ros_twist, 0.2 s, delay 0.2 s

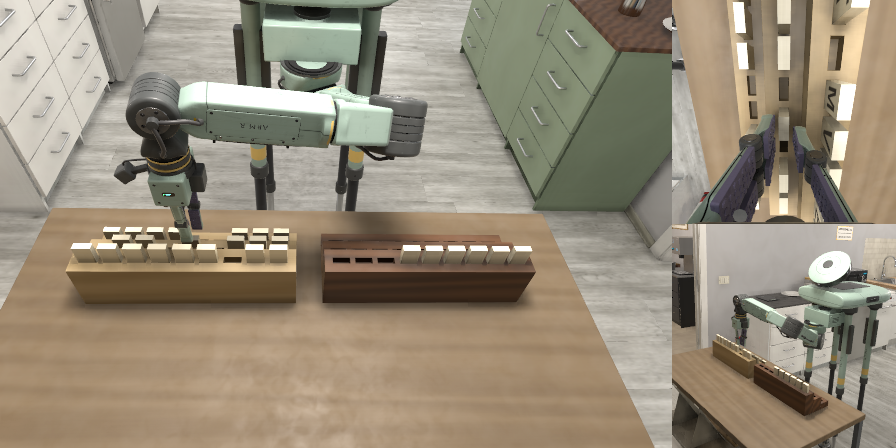R 595 -216 130, 0 0 -100, 100 0 0, 18. Base. Camera 1135 -19 742, -67 8 -74, 4 100 7

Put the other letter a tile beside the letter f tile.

twist: {linear: {x: -0.001, y: 0.001, z: -0.048}, angular: {x: 0.00, y: 0.00, z: 0.00}}
gripper: {position: 0.018}
cmd_vel: {linear: {x: 0.000, y: 0.000}, angular: {z: 0.00}}
